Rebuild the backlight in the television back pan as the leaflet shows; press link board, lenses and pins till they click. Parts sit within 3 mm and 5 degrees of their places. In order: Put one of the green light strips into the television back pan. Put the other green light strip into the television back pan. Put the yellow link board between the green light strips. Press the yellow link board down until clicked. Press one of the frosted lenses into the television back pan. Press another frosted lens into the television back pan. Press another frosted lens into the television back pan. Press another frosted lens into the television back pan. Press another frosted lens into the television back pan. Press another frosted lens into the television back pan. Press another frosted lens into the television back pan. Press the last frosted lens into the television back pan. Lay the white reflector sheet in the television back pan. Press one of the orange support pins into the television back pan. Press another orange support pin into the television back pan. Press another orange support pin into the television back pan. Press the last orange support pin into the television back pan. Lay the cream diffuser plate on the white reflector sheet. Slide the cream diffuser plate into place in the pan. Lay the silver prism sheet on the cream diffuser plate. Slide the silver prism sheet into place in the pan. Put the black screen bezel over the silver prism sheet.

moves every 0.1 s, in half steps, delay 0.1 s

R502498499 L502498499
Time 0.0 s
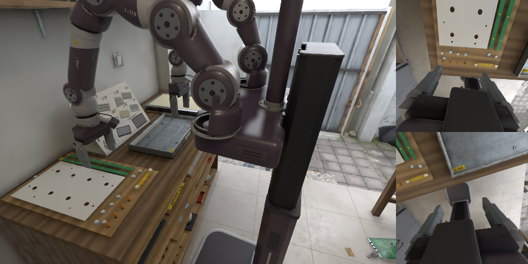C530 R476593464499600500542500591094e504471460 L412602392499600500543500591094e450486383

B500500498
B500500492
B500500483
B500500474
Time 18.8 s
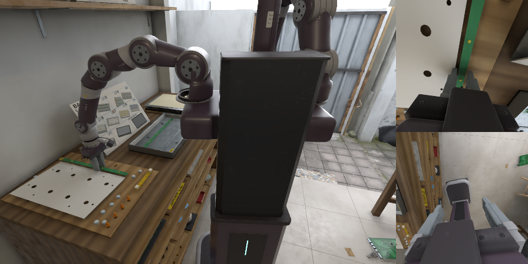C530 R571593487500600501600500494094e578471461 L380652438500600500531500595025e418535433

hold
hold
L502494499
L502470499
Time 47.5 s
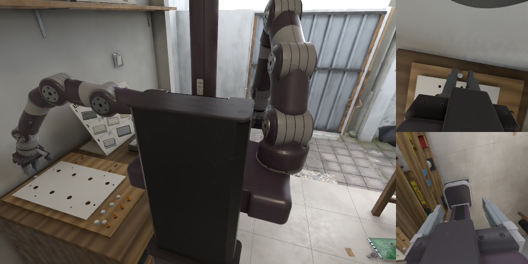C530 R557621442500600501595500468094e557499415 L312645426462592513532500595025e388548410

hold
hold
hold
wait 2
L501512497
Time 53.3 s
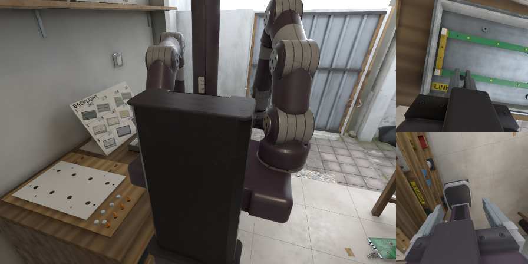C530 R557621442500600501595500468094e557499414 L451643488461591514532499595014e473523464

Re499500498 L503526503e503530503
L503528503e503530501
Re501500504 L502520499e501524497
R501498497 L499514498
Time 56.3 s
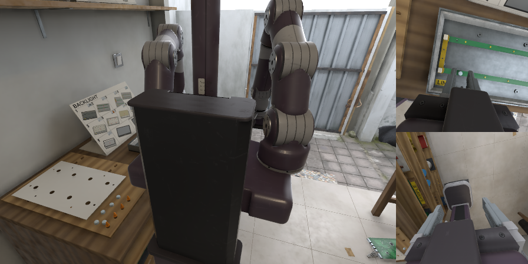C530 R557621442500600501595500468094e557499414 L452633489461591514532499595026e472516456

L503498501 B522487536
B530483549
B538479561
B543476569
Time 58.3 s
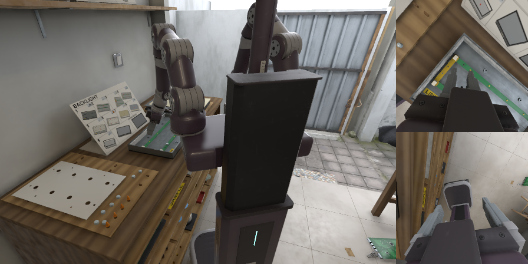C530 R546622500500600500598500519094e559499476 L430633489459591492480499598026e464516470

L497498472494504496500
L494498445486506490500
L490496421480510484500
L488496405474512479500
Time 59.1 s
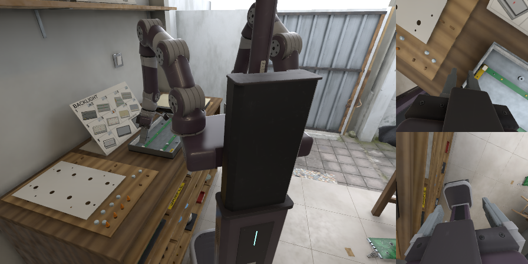C530 R546621500500600500598500519094e559499476 L426633463475594476494524597026e452511462

L487500390490498472500
L487500390495496472500
L486500393502494474500
L487502395507492477500
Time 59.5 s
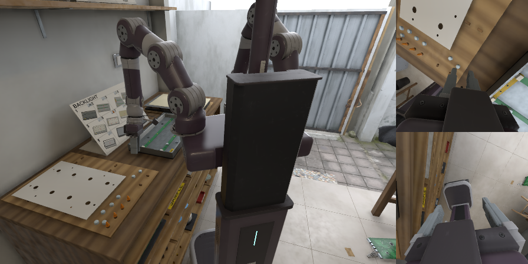C530 R545622500500600500598500519094e559499476 L423633440495595469499531595026e439510450

L485502395510492480500
L484502398512492485500
L482504398516492490500
L482504398517494494500
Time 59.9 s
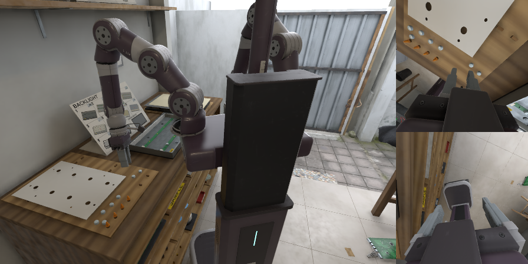C530 R545621500500600500598500519094e559499476 L420634421510596475499525597026e429510429

L479506397516496499500
L477506398516498503500
L475508397515502507500
L472508395515506512500
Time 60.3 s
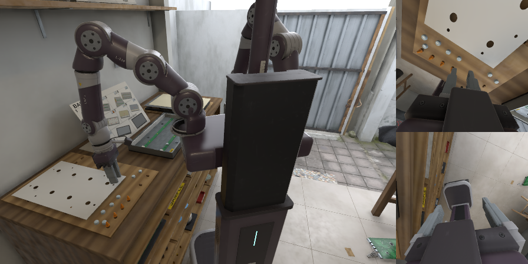C530 R545621500500600500598500519094e559499476 L415636397514598490496511599026e426512406

L473510397511510513500
L474514401508512516500
L479524414505510515500
L484536436502508512500
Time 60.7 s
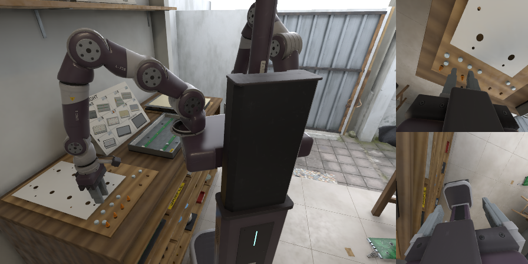C530 R545621500500600500598500519094e559499476 L410638376506600499502501600026e429516388

L491540463
L497538484499502503500
L499522498
hold
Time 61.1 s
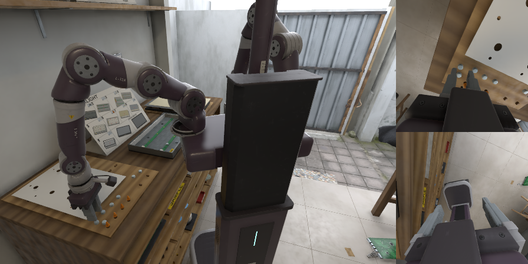C530 R545621500500600501598500519094e559499476 L408645367501600500506500600026e428523380

L500498500499500503500
L502498499
hold
hold
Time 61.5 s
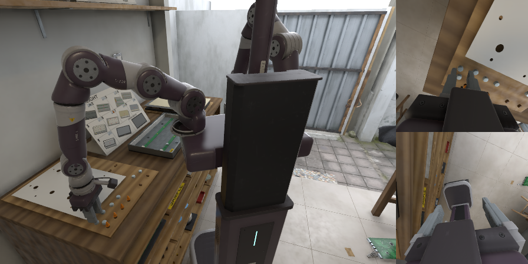C530 R546621500500600501598500519094e559499476 L408647367500600500506500600026e428524380

hold
hold
hold
L501498502
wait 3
L501512497
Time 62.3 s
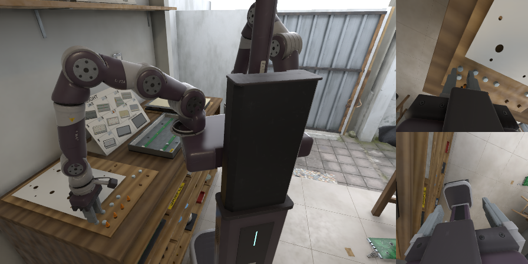C530 R545621500500600501598500519094e559499476 L407647367500600500506500600026e428524380

L501524496
L501528496
L501522497
L502512499
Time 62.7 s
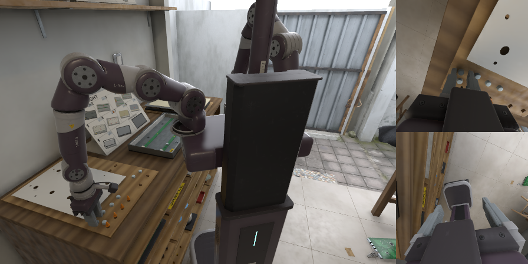C530 R545621500500600501598500519094e559499476 L407651366500600500506500600026e427528378

hold
hold
L500498500500502500474
hold
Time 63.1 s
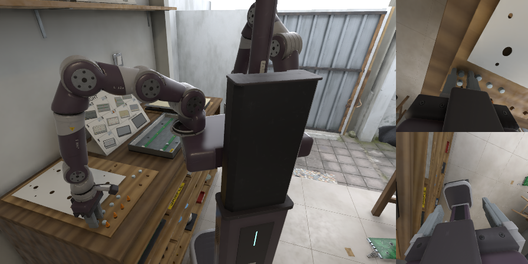C530 R546621500500600501598500519094e559499476 L407653366500600500506500600025e426529378

L501500502500500500500
L503498501
L503494501
L502472506
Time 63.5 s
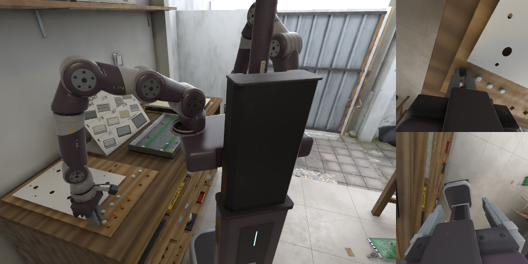C530 R545621500500600501598500519094e559499476 L407653366500600500506500600014e426529378

L503446516
L508432542
L514434571
L518454595
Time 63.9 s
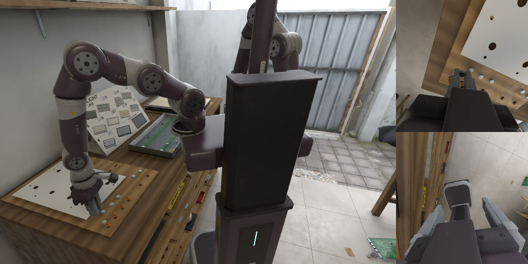C530 R545621500500600501598500519094e559499476 L408644370500600500506500600014e429521382

L520476605
L522490611
L522492611
L522492611
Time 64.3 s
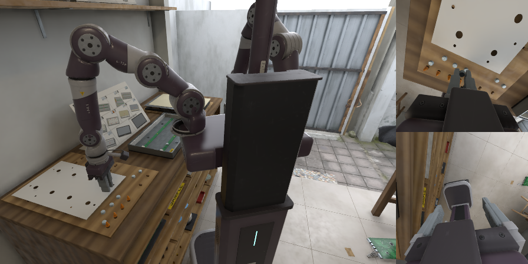C530 R545621500500600501598500519094e559499476 L412638394500600499506501600014e428513397

L520494612
L520494612
L518492612
L517490610
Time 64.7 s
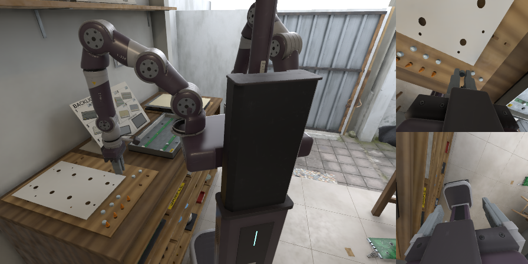C530 R545621500500600501598500519094e559499476 L416637417499600500506500600014e427511414

L515490611
L513490612
L512488614
L512488614
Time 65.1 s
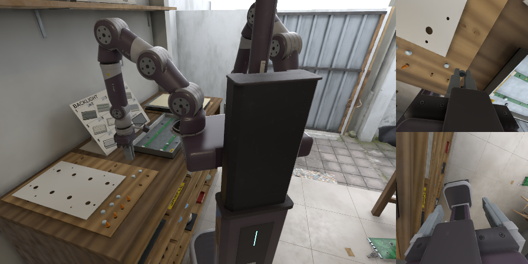C530 R545621500500600501598500519094e559499476 L420637440500600500506500600014e429510434

L512488614
L512488614
L516490613
L520494612
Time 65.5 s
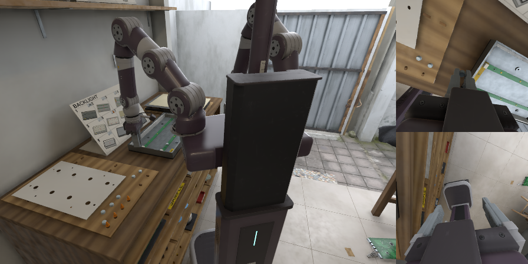C530 R545621500500600500598500519094e559499476 L423635464500600500506500600014e437510451

L520496612
L518500608
L518506600
L515520581
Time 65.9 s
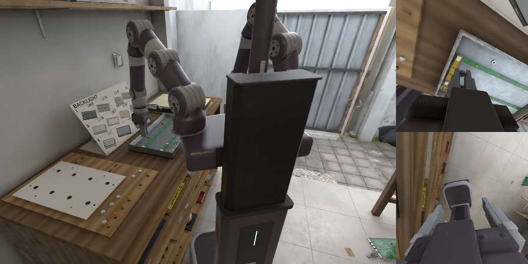C530 R545621500500600500598500519094e559499476 L426634484500600500506500600014e444512464

L511532562
L506538536503500501500
L505536515
L503522503
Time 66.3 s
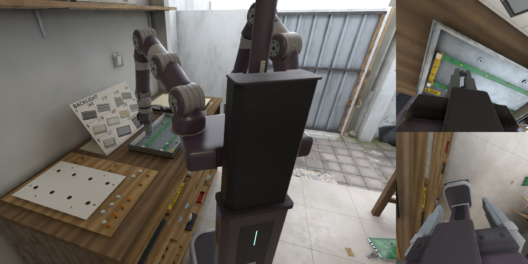C530 R545622500500600500598500519094e559499476 L428641497500600500506500600014e446520472

hold
L502500499
hold
hold
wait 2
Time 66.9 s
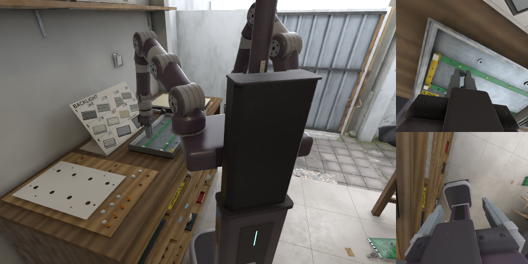C530 R545621500500600500598500519094e559499476 L428644498499600501506499600014e446522474

hold
hold
L502498495
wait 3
L500512494
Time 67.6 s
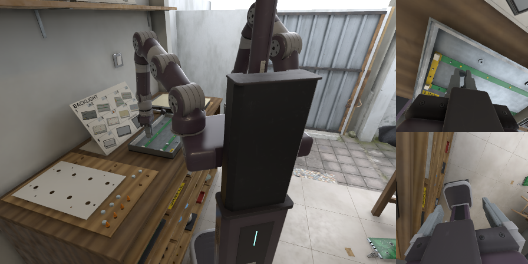C530 R545621500500600500598500519094e559499476 L428644497499600501506499600014e446522473

L499528490
L499530492
L501522496
L501518497
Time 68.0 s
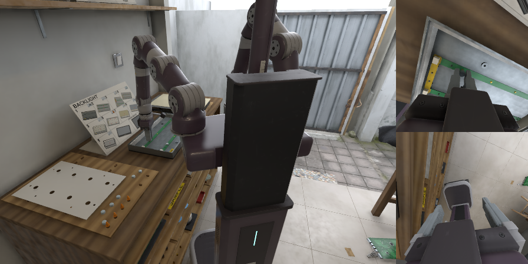C530 R545621500500600500598500519094e559499476 L428649496500600501506499600014e444526475

L501516497
L501516497
L501514497
L501516497
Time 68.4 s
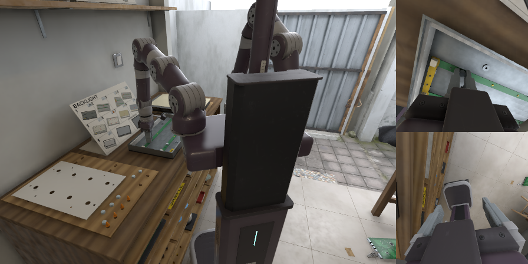C530 R546621500500600500598500519094e559499476 L428651496499600501506499600014e443529475

hold
hold
L503508497
L503502497499500498512
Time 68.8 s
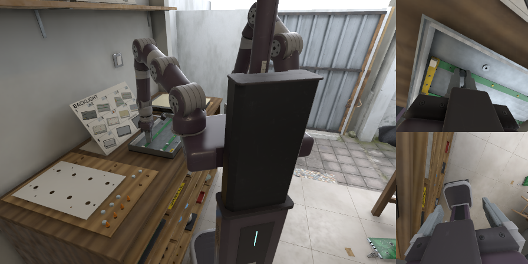C530 R546622500500600500598500519094e559499476 L428651496499600501506499600014e443529476

hold
hold
L501496497
L501492496
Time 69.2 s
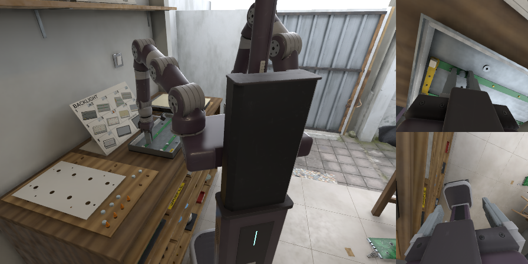C530 R545622500500600500598500519094e559499476 L428652496500600501506499600026e443529476

L500470494
L499446484
L495436455501502502500
L491442425500504500500
